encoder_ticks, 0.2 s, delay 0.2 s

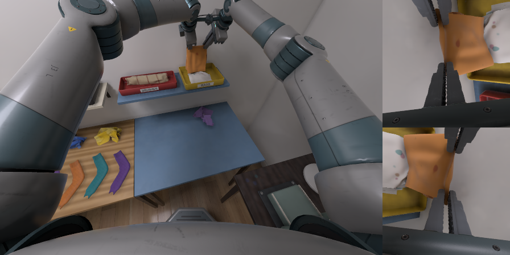R joints 94 12 -74 40 80 -61 -81, 959 -85 519, 59 33 -74, 72 19 66, 9. L joints 107 1 -111 47 83 -57 -27, 935 6 523, 68 -1 -73, -72 -18 -67, 3. Torso joints 869. Base. Head 0 52. Camera 134 -1 807, 62 0 -79, 0 -100 0
3116,2180,1206,2506,2964,1353,1128,9,3265,2060,791,2587,2995,1398,1745,3,869,0,0,2048,2047,2636

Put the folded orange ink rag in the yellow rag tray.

3114,2217,1167,2582,2978,1359,1178,5,3267,2073,785,2639,2983,1392,1784,0,869,0,0,2048,2047,2635
